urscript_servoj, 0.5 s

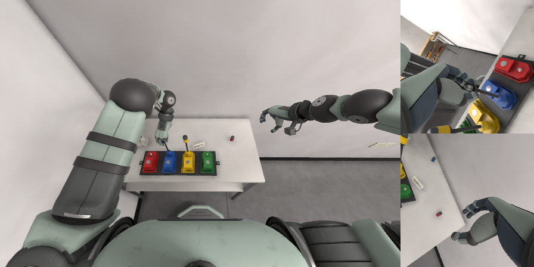R joints 169 48 6 126 24 -7 -53, 450 -273 1130, 0 1 -100, 91 42 0, 43, tips 13 11 104, 20 67 106, 6 67 105, -8 34 55. L joints 113 -16 -21 70 -62 -74 -142, 456 171 1004, -1 1 -100, 96 -28 -1, 14, tips 13 -27 104, 20 -54 105, 5 -52 105, -8 -35 48. Torso joints 834. Base. Head 0 56. Camera 126 -3 1555, 56 0 -83, 0 -100 0
servoj([2.9483, 0.8376, 0.0981, 2.2069, 0.4115, -0.1254, -0.9301]) # right
rq_move(118) # right
set_thumb([0.013, 0.011, 0.104]) # right
set_index([0.020, 0.067, 0.106]) # right
set_middle([0.006, 0.067, 0.105]) # right
set_ring([-0.008, 0.034, 0.055]) # right
servoj([1.9750, -0.2736, -0.3636, 1.2256, -1.0903, -1.2986, -2.4760]) # left
rq_move(211) # left
set_thumb([0.013, -0.027, 0.104]) # left
set_index([0.020, -0.054, 0.105]) # left
set_middle([0.005, -0.052, 0.105]) # left
set_ring([-0.008, -0.035, 0.048]) # left
set_torso([0.834])
set_base([0.000, 0.000, 0.0000])
set_head([-0.0016, 0.9775])

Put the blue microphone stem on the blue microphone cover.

servoj([2.9514, 0.8391, 0.0960, 2.2086, 0.4121, -0.1252, -0.9313]) # right
rq_move(117) # right
set_ring([-0.008, 0.034, 0.056]) # right
servoj([2.0465, 0.0806, -0.0918, 1.3657, -0.8491, -1.1511, -1.9738]) # left
rq_move(194) # left
set_thumb([0.013, -0.023, 0.105]) # left
set_index([0.020, -0.057, 0.105]) # left
set_middle([0.005, -0.055, 0.105]) # left
set_ring([-0.008, -0.035, 0.049]) # left
set_base([0.000, 0.000, -0.0001])
